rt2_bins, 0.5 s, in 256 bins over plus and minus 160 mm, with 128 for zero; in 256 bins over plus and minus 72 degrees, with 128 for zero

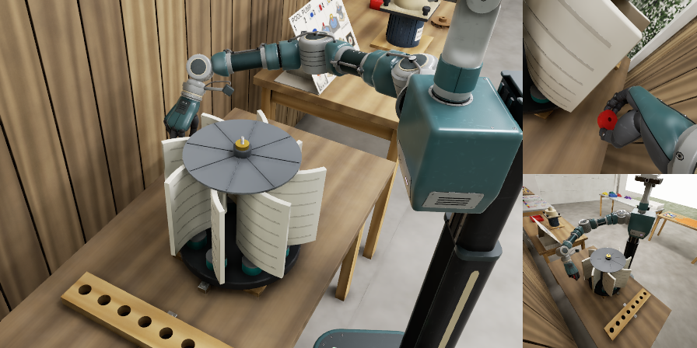R 605 -345 871, 0 0 -100, 47 88 0, 30, tips 15 22 124, 24 67 125, 5 68 125, -10 42 56, -22 41 51. Base. Camera 416 863 1801, -2 -76 -64, -100 -1 4

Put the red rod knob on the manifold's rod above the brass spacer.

0 125 163 195 128 127 163 214 128 128 128 128 128 128 128 128 128 128 128 128 128 128 128 128 128 128
